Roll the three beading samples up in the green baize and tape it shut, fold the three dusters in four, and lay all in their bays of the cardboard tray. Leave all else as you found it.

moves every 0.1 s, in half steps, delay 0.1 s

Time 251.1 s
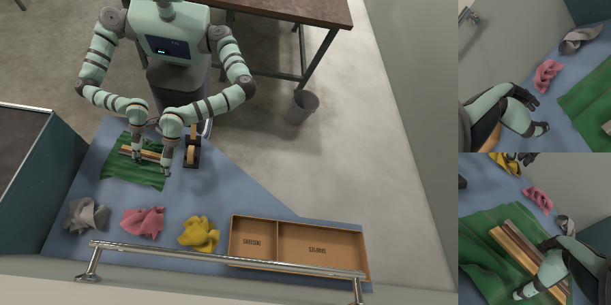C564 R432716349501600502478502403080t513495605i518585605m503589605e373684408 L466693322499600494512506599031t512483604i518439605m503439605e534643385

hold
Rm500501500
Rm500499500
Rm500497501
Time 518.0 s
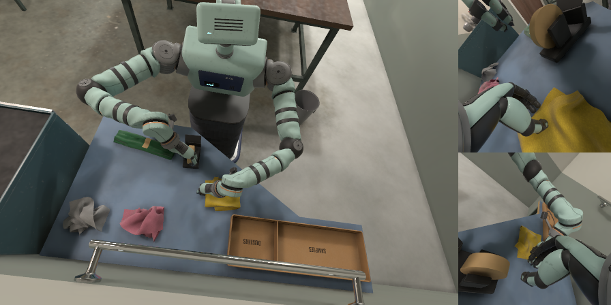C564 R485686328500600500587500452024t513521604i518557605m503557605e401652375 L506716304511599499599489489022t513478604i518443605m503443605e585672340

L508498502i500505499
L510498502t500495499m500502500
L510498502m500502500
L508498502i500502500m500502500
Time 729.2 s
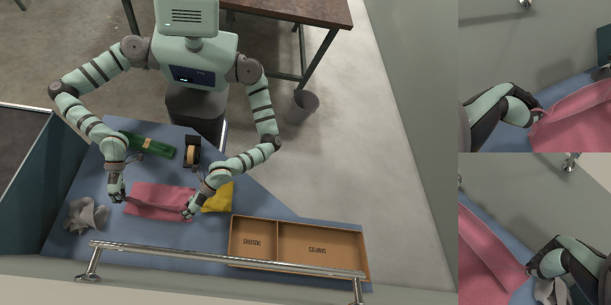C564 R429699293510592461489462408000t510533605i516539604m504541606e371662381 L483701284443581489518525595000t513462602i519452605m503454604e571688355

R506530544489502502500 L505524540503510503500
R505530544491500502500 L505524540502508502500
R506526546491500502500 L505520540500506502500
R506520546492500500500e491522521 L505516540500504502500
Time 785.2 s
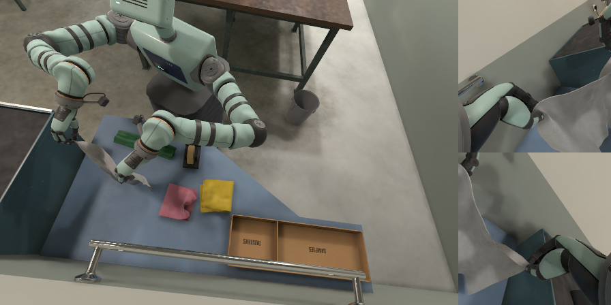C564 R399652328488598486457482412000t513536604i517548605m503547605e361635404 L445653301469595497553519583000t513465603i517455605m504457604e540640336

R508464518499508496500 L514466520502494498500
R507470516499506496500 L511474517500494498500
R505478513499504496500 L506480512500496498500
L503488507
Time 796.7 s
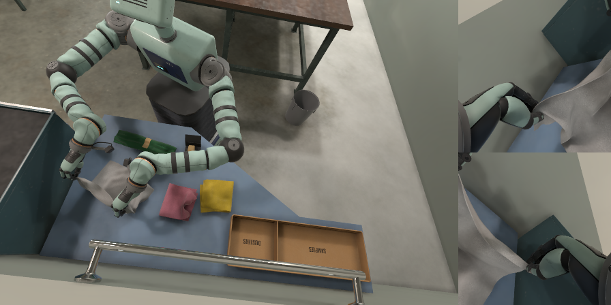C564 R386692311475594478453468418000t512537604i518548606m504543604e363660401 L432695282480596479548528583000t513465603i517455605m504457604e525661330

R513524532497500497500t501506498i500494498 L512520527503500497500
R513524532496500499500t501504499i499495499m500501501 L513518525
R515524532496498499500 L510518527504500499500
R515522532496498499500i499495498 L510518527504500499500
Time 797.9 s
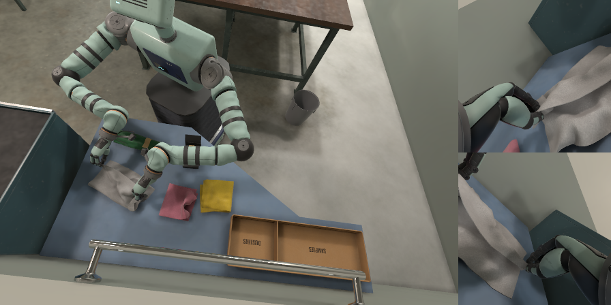C564 R397709331479592467455461420000t512537604i518548606m504543605e357674410 L441709300483597484548522585000t513465603i517455605m504457604e535666334

R510504521 L508502518
R506502512498500500500 L504500511500500498500
L501498504
hold
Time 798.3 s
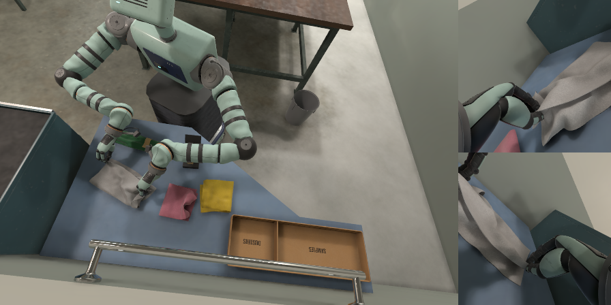C564 R399711335479591465454459421000t512537604i518548606m504543605e357677412 L444710304484598485548521585000t513465603i517455605m504457604e537666335

hold
R499498504 L502496502498496500500
L503496505497490497500
R501500506 L505498505495484495500
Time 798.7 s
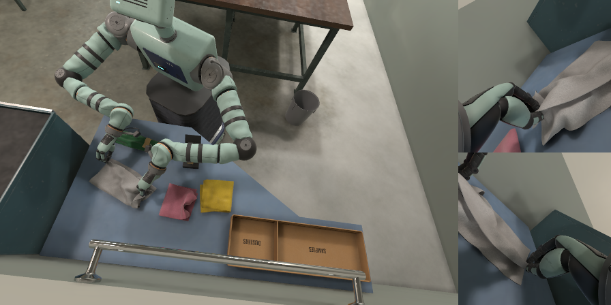C564 R399711335479591465454459421000t512537604i518548606m504543605e357677412 L444710304484598484547521586000t513465603i517455605m504457604e537666335

R503502507 L505498503495482495500
R503502507 L505498503495480495500
R500502508 L505498503493480494500
R500502508 L505498505493480494500e473508492
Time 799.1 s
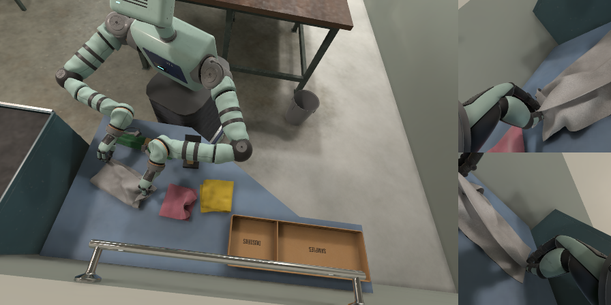C564 R400712336479591465454459421000t512537604i518548606m504543605e357678412 L446711304491597479535523591000t513465603i517455605m504457604e534668334

R501502506 L507498506493478492500
R501502506 L507498504495478493500
R501502506 L505496503495480495500
R501500506 L503496505495486495500
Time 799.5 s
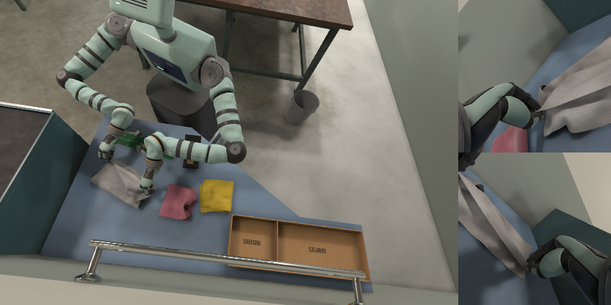C564 R400713337479591465454459421000t512537604i518548606m504543605e357679413 L447711304499597474521526594000t513465603i517455605m504457604e528670333

R501500504 L503498503497490497500
L502498502498494498500
hold
hold
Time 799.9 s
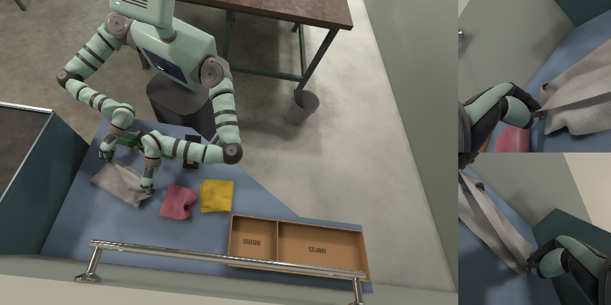C564 R400714338479591465454459421000t512537604i518548606m504543605e357680413 L448711304503596472515527595000t513465603i517455605m504457604e525672333

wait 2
R499496504 L502498502t501491497i500507497m500502499
Rt501500500i500496499m500502500 Lt501496499i500504499m500499500
Rt500496500i500498499m500503500 Lt500502501i500499500m500497501
Rt500495501i500499500m500504501 Lt499504501i500498500m500497500
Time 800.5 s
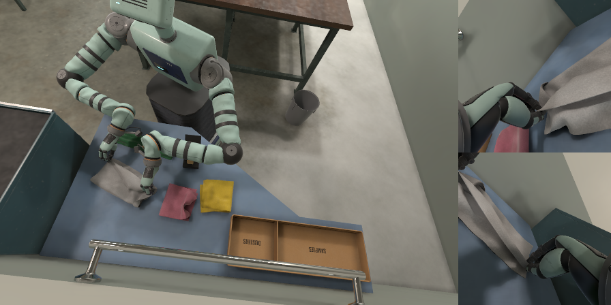C564 R400714338479591465454459421000t512537604i518548606m504543604e357680413 L448711304503596472515527595000t513465603i518454605m504456605e525672333

Rt500495500m500504501 Lm500497500
Rm500503501
R502496502t500496500i499502499m500504501 L501498504t500504500i500497500m500497500
Lt500503500
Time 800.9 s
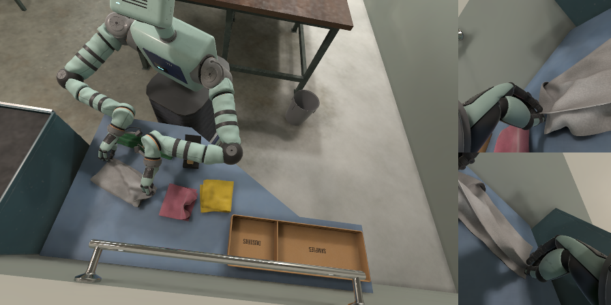C564 R400714338479591465454459421003t512532604i518547606m504547605e357680413 L448711304503596472515527595003t512468604i518453605m504453605e525672333

R501494504t500496501i500504500m500504500 L501498504t500505500i500495500m500495500
Rt501497500 L501498504
Rt501495500i500505500m500504499 L501498504t500505500i500495500m500495500
R499494504m500503500 L503498505
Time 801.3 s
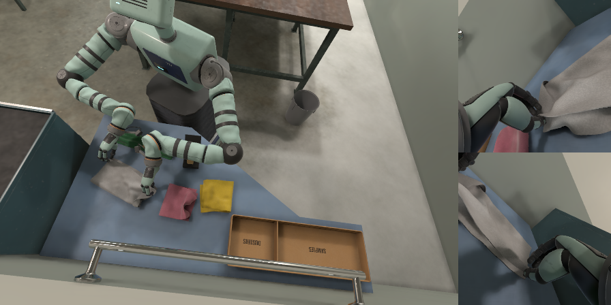C564 R400713338479591465454459421011t512528605i518551605m504551605e357680413 L448712305503596472515527595012t512473604i518448605m504448605e525673333

Rt500496500i500504500m500504500 L503498505500500502500t500505500i500495500m500495500
R501494504 L503496505502502502500
R501494506502500498500t500497500i500503500m500503500 L503496503502504502500t500505500i500495500m500495500
R501494506i500502500 L503494503502506502500
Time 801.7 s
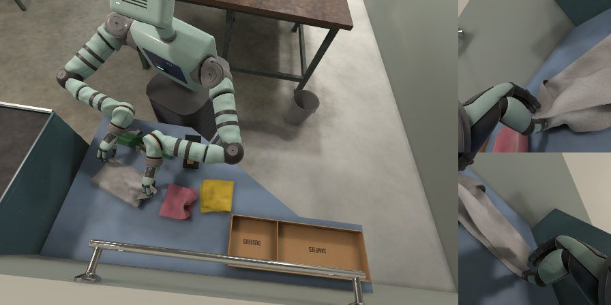C564 R400713338479591465454459421019t513524604i518555605m504556605e357680413 L449712305502596473515527595022t512478604i518443605m504443605e527672333

R501494506502500498500t500497500i500503500m500502500 L503494505503506505500t501505500i500495500m500495500
R501494506 L505496503503504505500t501504500
R501492506t500497500i500502500m500502500 L505496503502504502500t500505500i500496500m500495500
R501492506502500498500m500502500 L503494503502506502500t500505500i500496500
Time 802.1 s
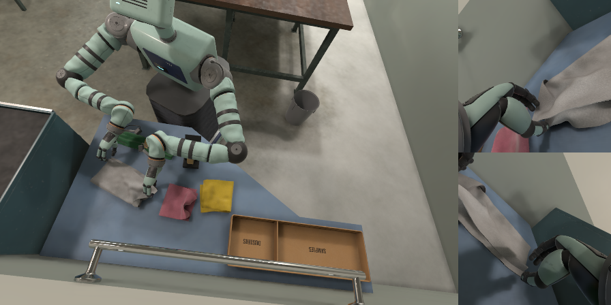C564 R400712339480592467454461420025t513521604i518558605m503558605e356680413 L450712305498597474518526595032t513483604i518438605m504438605e530671333

R499492506t500498500i500502500m500502500e496488499 L503492503503508503500t500505500i500495500m500495500
R499490504502500498500 L506492501505512503500
R500486502m500501500 L506490501505518503500t500503500
R498482502505500497500 L504484499505526503500
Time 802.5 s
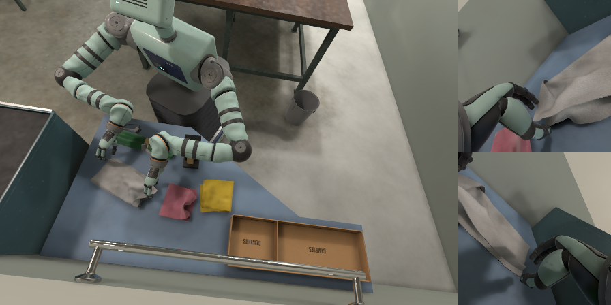C564 R400711340481593468454463419029t513519604i518560605m503560605e356678413 L451711306495597477524524594043t513488604i518433605m504433605e534669334

R496478501507500495500 L505476497505532503500t500502500i500499500m500499500
R493474503505500497500 L505470495505532503500
R491470502505500497500 L504464493505532503500i500498500m500498500
R489468502505500497500 L504458493505534503500t500501500
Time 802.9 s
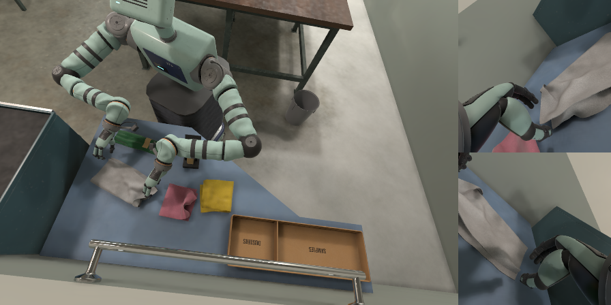C564 R399707340484595472453467418030t513518604i518561605m503561605e355675413 L451707305488598483544520587046t513490604i518432605m504431605e542662336

R488464499505500497500 L504456491506534501500t500501500
R488462499507500497500 L505452489506532501500
R488466499505500497500e492472498 L502454490505526503500t500501500
R491474502502500498500 L501466494503520503500
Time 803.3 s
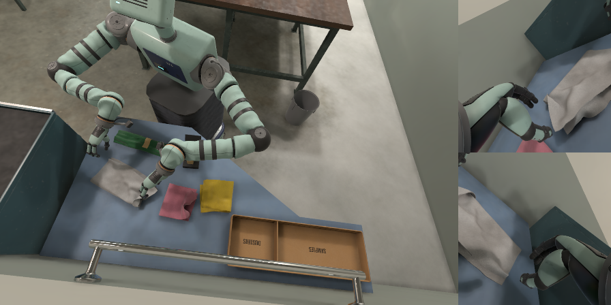C564 R397700340486596476452472417030t513518604i518561605m503561605e353671413 L452698302484598491565518574048t513491604i518430605m504430605e548654339

R495482503502500498500 L500478498502514502500e498484500
L500488500
hold
hold
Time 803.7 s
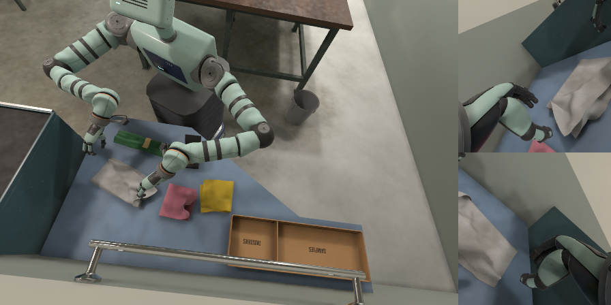C564 R395696340487597478452475416030t513518604i518561605m503561605e352668413 L452693301481598495572518567049t513492604i518430605m504430605e549649340

hold
R496494509500496500500 L488494508498508498500i500499500m500499500
R493492515500494500500 L474494515499516496500t500501500
R489490520500492500500 L461492520499524496500
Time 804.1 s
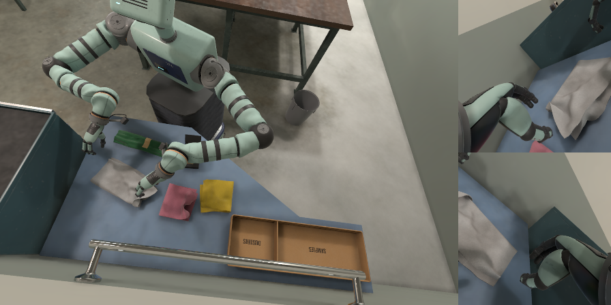C564 R395696341487597478453475415030t513518604i518561605m503561605e351667414 L450693302482598495575517564049t513492604i518430605m504430605e548650339

R486488526500488500500 L454492524497530495500t500502500i500498500m500499500
R486488528500488500500 L451492526497532493500
R488488526500488500500 L452492524497530493500m500498500
R488490526500488500500 L450494524499532496500
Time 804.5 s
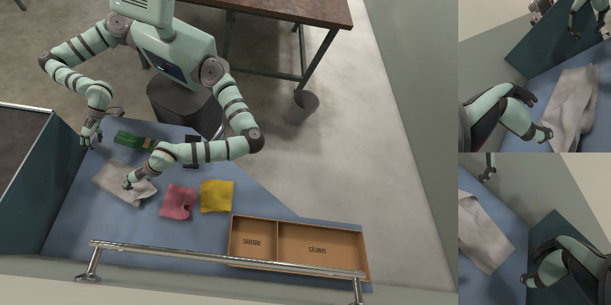C564 R392694345489597477461474412030t513518604i518561605m503561605e346666419 L440692307486599497588514545052t512493604i518428605m504429605e541652335

R488490526500488500500 L452494524499532496500t500501500
R488488524500488500500 L452496524497532493500
R488490524500488500500 L452496524497532493500t500501500i500499500m500499500
R488490524500488500500 L452496524499532494500t500501500
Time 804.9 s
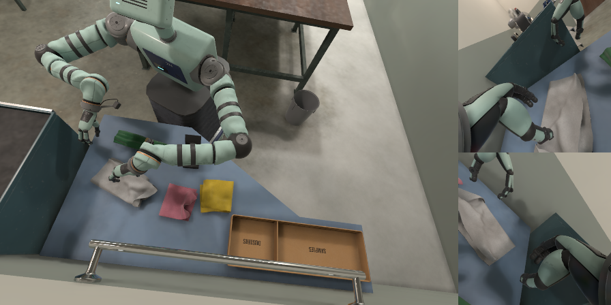C564 R390692351491597476469474408030t513518604i518561605m503561605e341665427 L429692312490600499597510522054t512494604i518428605m504427605e530654331

R491490523500488500500 L452496522497530495500t500501500
R493492523500486498500 L448500523497530495500
R493492523500484498500 L445506525499532494500t500501500i499499500
R491492523500484500500 L441512526497532493500
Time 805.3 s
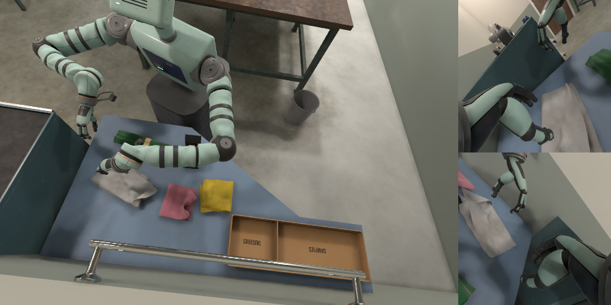C564 R388691355494597475479474406030t513518604i518561605m503561605e337663435 L418692317495600500600505497055t512495604i518427605m503427605e517657329

R493492523500484500500 L439518527497532493500
R495492521500484500500 L441524526497530493500
R493492521500486500500 L446528523497530495500t500501500m500499500
R494492519500486500500 L457532519497532495500
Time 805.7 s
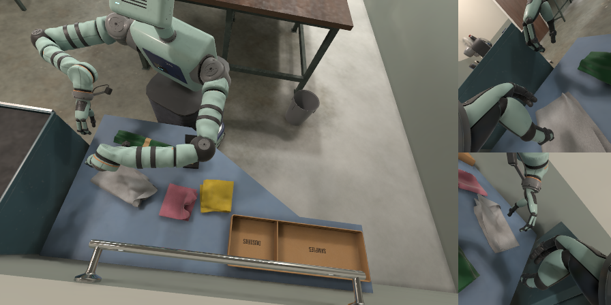C564 R386690360497597474491474404030t513518604i518561605m503561605e334661443 L405697322501600499596499473056t512495604i517426605m503427605e499660329

R496492518500484500500 L467538517499530494500
R496492518500484500500 L479544512499524496500m500499501
R498492516500488500500 L493548505498516498500
R500492510500492500500 L500544502498508500500
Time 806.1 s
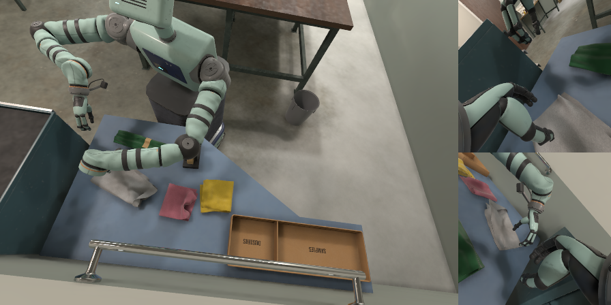C564 R385689364500597474502474404030t513518604i518561605m503561605e333659451 L398707325504600498588495453057t512496604i517426605m503425605e486665333

R501494506500494500500 L502536502
L504520501
hold
hold
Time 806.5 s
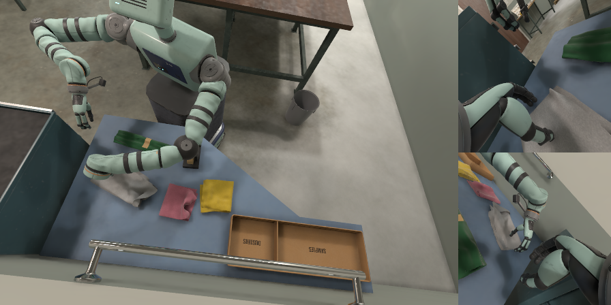C564 R384688365501596474506474404030t513518604i518561605m503561605e332657454 L398714325505600498587495451057t512496604i517426605m503425606e485669334

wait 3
R504498501 L504496501
hold
L504496501
hold
hold
L502498500
L502502500
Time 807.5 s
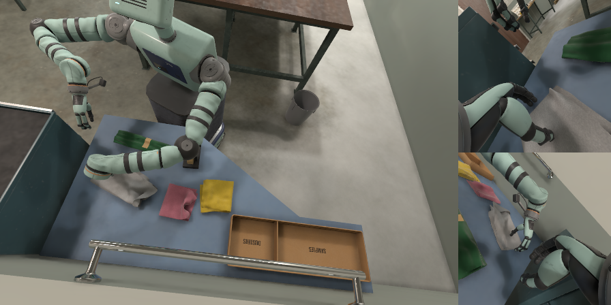C564 R384689365501597474506474404030t513518604i518561605m503561605e332658453 L398714325504600497587495451057t512496604i517426605m503425606e485669334

L502506502
hold
hold
L504498501
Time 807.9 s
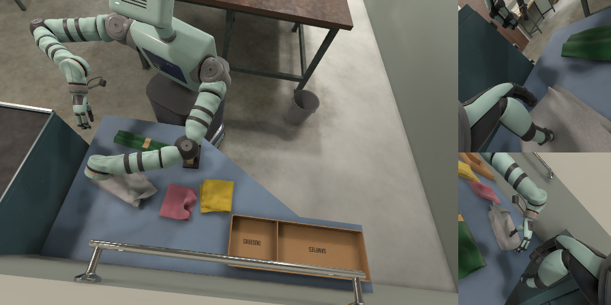C564 R384689365501597474506474404030t513518604i518561605m503561605e332658453 L398715324504600497587495451058t512496604i517426605m503425605e485670334

hold
L503500503
Lt500498500i500501501m500503500
L504500501t500496500i500504500m500501499
L506500499498500498500t501490500i500508500m500503500
L507500497t501486499i500510499m500505499
L507500497t501488499i500509500m500506500
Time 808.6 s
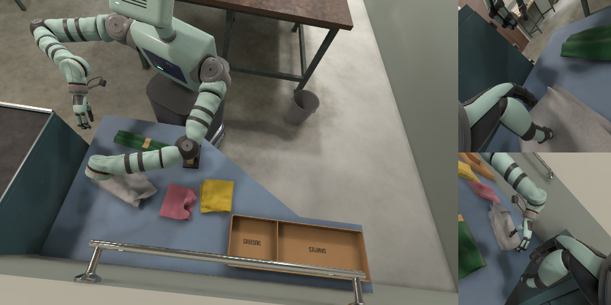C564 R384689365501597474506474404030t513518604i518561605m503561605e332658453 L399716325505600497587495451051t513492605i517429605m503426605e485670334

L507500497498500498500t500487498i500510499m500508500
L506498499t500493499m500507500
L508500500t500497500m500505500
L509500498498500498500t500501500i500502500m500504500
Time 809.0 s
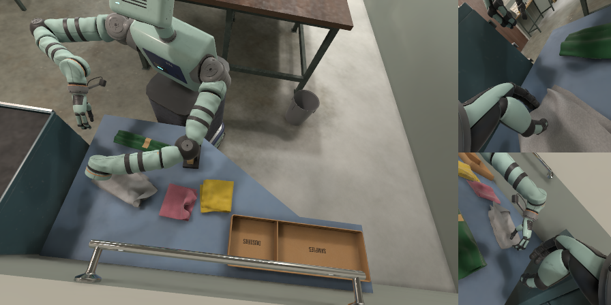C564 R384689365501597474506474404030t513518604i518561605m503561605e332658453 L399716324506600496587493451027t513477603i517441604m503434605e485670334

Lt500503501i500499501
L506500499t499505501i500497501m500502501
L507500497498500498500t499506501i501495501
L507502497t499503501i501497501m500502501
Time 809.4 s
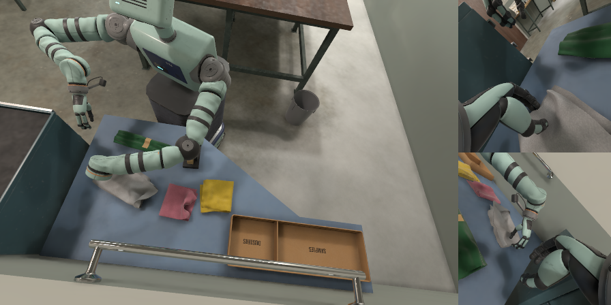C564 R384689365501596474506474404030t513518604i518561605m503561605e332658453 L400716323506600496587492451027t513479604i517442605m503437605e486670334

L506502499m500503500
L508502500498500498500m500503500
L506502499
Lm501500500
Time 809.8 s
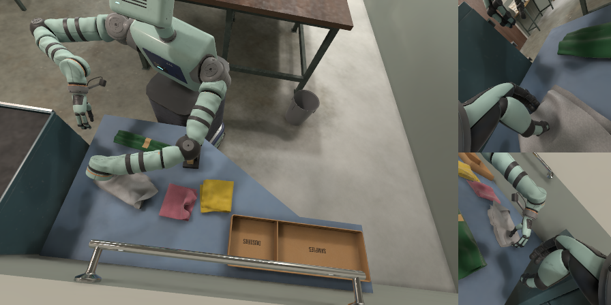C564 R384689365501597474506474404030t513518604i518561605m503561605e332658453 L401715323507600495587491452030t512482605i518439605m503439605e486669333

Lm500499500
R502496498 Li500501500
hold
L504502501498502498500t500501500
L502500502496502491500
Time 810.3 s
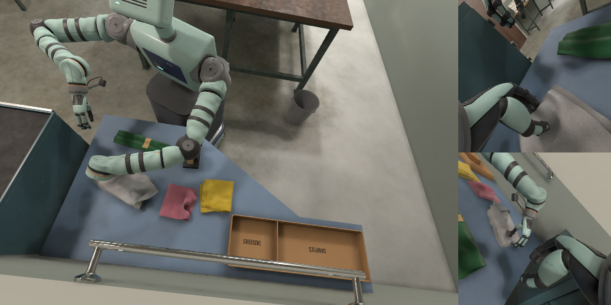C564 R384688365501597474506474404030t513518604i518561605m503561605e332658453 L401715323508600495587491452031t512482605i518438606m503439605e486669333

L500498502493500484500t500502500i500500499m500498500
L500496502488500479500
L500494502485500474500t500502500i500499500m500498500
L500492502485500474500t500502500i500498501m500498501
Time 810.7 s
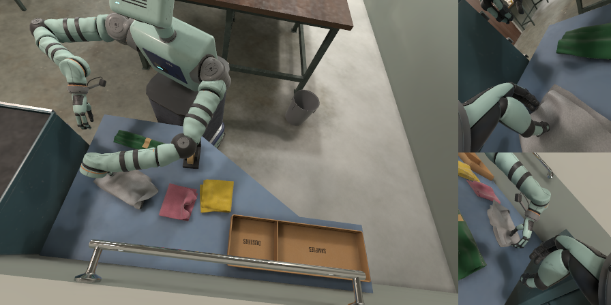C564 R384688365501597474506474404030t513518604i518561605m503561605e332658453 L401715323518598491585480452033t512483605i518438605m503438605e482666334

L500492500486500479500t500502500i500497501m500497501
L502494500492500488500t500504500i500494501m500496500
L506496501498502498500t500502500i500496500m500498500
L509496498502500502500t501505500i500492500m500495500
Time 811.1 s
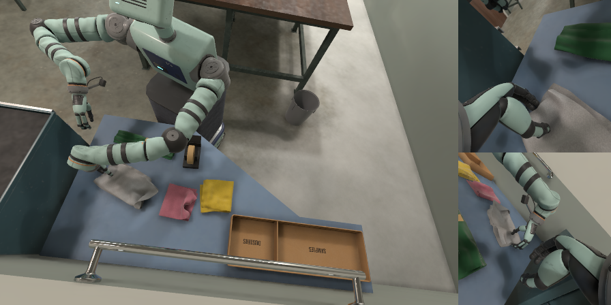C564 R384688365501596474506474404030t513518604i518561605m503561605e332658453 L401714323532593482581463454037t512486605i518436605m503435606e475661337

L509496498503500505500t501501500i500495500m500499500
L511496498503500505500t500506500i500490500m500495500
L511498498501500504500t500502500i500494500m500498500
L509498498501500504500t500507500i501490499m500494500
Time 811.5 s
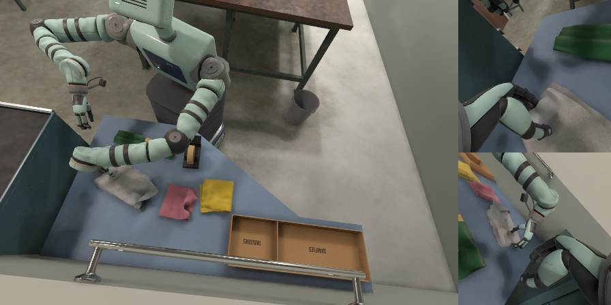C564 R385688365501597474506474404030t513518604i518561605m503561605e332658453 L402713322530594484582466453046t513489605i517430606m503432606e477662336

L509498498503500505500i501491499
L509500498507500514500i501492499
L509504498513500523500
L509506498515500526500i500498500
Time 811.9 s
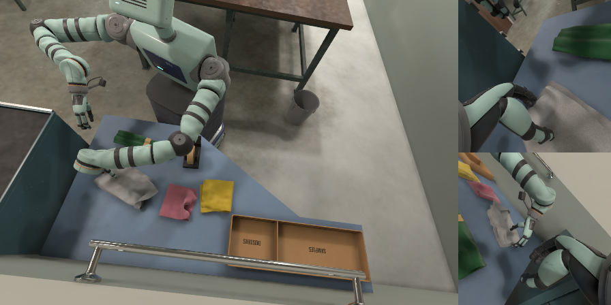C564 R384688365501596474506474404030t513518604i518561605m503561605e332658453 L403714321524596487584472453059t513495605i518422605m503426606e481663334

L509508498515500526500i499502501m500501500
L506508499512500521500t500493500i499508501m500503500
L504506499507500516500t501486500i499513501m500505500
Lt501484499i500513500m500506499
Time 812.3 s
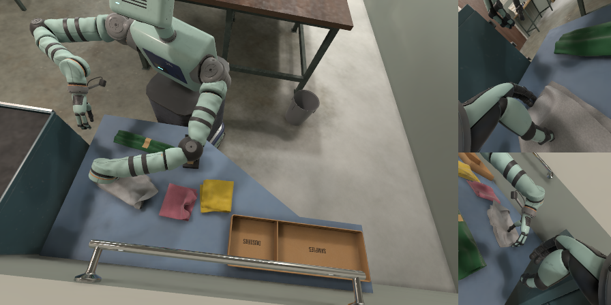C564 R385688365501596474506474404030t513518604i518561605m503561605e332658453 L404715321506600497587494451058t513495605i518423605m503427605e489670333

L504502501502500502500t500490498m500506499
Lt500494499i500508499m500507500
Lt500498499m500506500
L502500500t500501500
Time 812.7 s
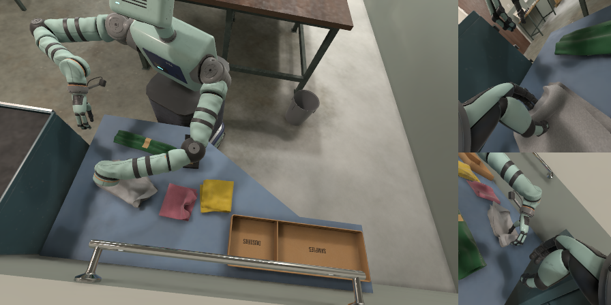C564 R384688365501596474506474404030t513518604i518561605m503561605e332658453 L404716321501600499587498451034t513481604i518433605m503434605e491672333

Lm500503500
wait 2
Lt499503501i500499501m500500501
Lt499500500i500501500
Lt500493499i500505499m500502499
Lt501486497i500509498m500505498
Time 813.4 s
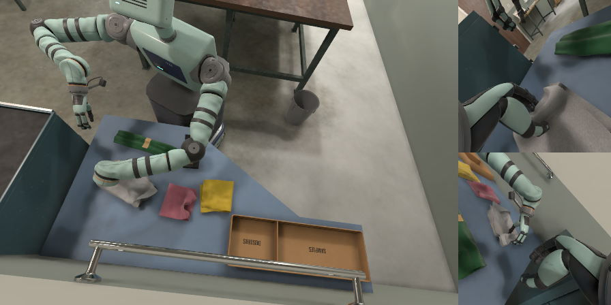C564 R385688365501596474506474404030t513518604i518561605m503561605e332658453 L404716321502600499587498451031t513482604i518437605m503439605e490672333

Lt501490498i500506499m500504499
Lt501490498i500507499m500504500
L502498502t500493499m500504500
L502500502t500496500
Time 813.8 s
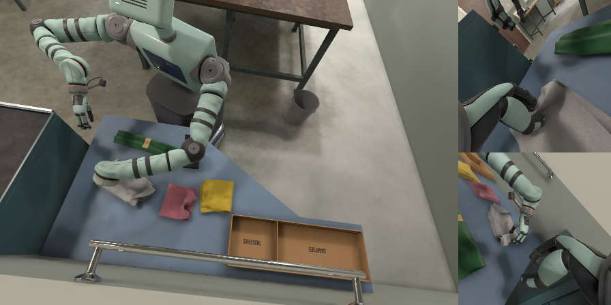C564 R385688365501597474506474404030t513518604i518561605m503561605e332658453 L404716321502600499587498451012t514469602i517446603m503444604e490672333

Lt499501501i500500501
Lt499503501i500499501m500501501
Lt499504502
Lt500504502i500498501
Lt499507502i500496501m500499501
Li500499501m500499501
Li500497501
